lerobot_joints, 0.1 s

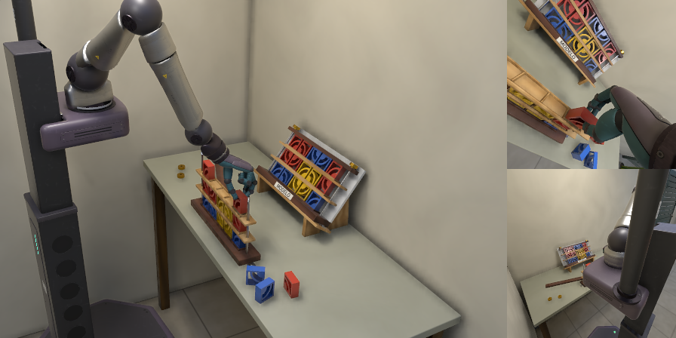R joints 78 55 23 114 -26 -18 -42, 364 -361 200, -2 -26 -96, 99 -11 1, 18, tips 15 30 124, 23 62 125, 7 63 125, -10 43 56, -22 42 51. Torso joints 888. Base. Camera -373 -1467 960, 51 73 -45, 83 -56 4
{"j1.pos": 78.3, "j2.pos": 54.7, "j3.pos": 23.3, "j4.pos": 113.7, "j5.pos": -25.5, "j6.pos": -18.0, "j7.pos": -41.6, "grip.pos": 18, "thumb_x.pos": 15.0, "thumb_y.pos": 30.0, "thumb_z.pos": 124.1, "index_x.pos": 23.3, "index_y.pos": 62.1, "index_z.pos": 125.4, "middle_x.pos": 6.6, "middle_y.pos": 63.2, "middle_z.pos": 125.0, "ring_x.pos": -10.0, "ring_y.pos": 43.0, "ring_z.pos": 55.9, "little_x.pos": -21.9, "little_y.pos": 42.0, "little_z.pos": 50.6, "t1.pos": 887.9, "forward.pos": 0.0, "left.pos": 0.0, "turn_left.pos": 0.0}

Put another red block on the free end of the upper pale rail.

{"j1.pos": 77.8, "j2.pos": 55.5, "j3.pos": 22.7, "j4.pos": 113.5, "j5.pos": -25.4, "j6.pos": -18.8, "j7.pos": -41.9, "grip.pos": 3, "thumb_x.pos": 15.8, "thumb_y.pos": 39.1, "thumb_z.pos": 121.5, "index_x.pos": 22.9, "index_y.pos": 58.1, "index_z.pos": 124.2, "middle_x.pos": 5.9, "middle_y.pos": 58.7, "middle_z.pos": 123.5, "ring_x.pos": -10.3, "ring_y.pos": 42.4, "ring_z.pos": 56.2, "little_x.pos": -21.4, "little_y.pos": 41.6, "little_z.pos": 50.9, "t1.pos": 887.9, "forward.pos": 0.0, "left.pos": 0.0, "turn_left.pos": 0.0}
